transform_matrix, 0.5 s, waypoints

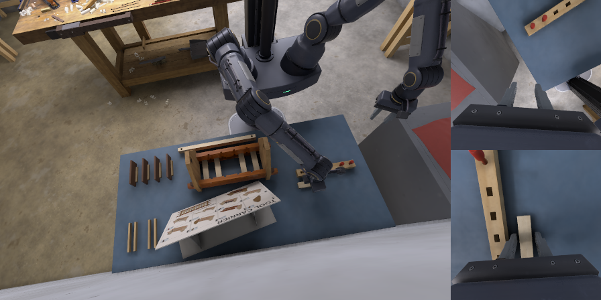R 591 84 16, 0 17 -98, 100 0 0, 38. L 421 359 191, 0 0 -100, -58 -82 0, 38. Base. Camera 794 -241 947, -43 -3 -90, 15 98 -10
right matrix: 0.000 1.000 0.002 0.591 0.985 0.000 0.173 0.084 0.173 0.002 -0.985 0.016; gripper: 0.038
left matrix: 0.817 -0.576 -0.004 0.421 -0.576 -0.817 -0.002 0.359 -0.002 0.004 -1.000 0.191; gripper: 0.038
base: 0.000 0.000 0.000

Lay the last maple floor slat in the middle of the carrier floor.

right matrix: 0.000 1.000 0.003 0.591 0.985 0.000 0.173 0.085 0.173 0.003 -0.985 0.018; gripper: 0.000
